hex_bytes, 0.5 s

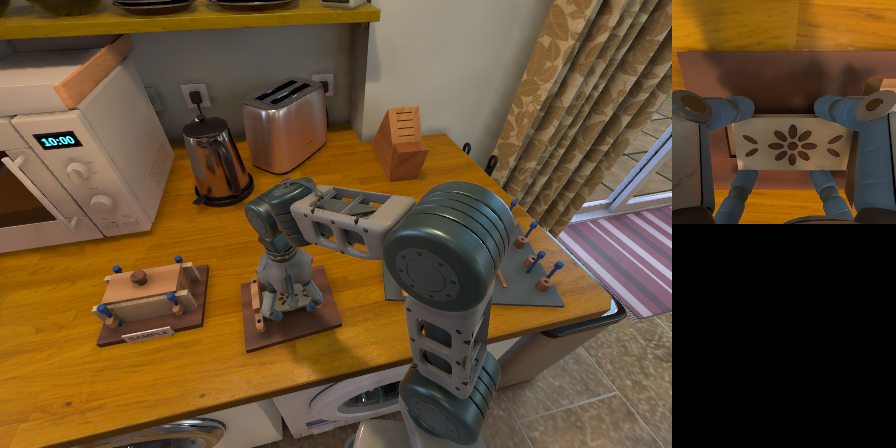R -101 580 350, 0 100 0, -88 0 48, 85, tips 0 -51 157, 52 0 157, 0 53 157, -54 0 157. Base. Head 21 45. Camera 623, 0 71 71, 100 0 0

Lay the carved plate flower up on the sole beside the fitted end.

80280386C80080080082280078D8138AF8008268008B3822744800825800800800800800
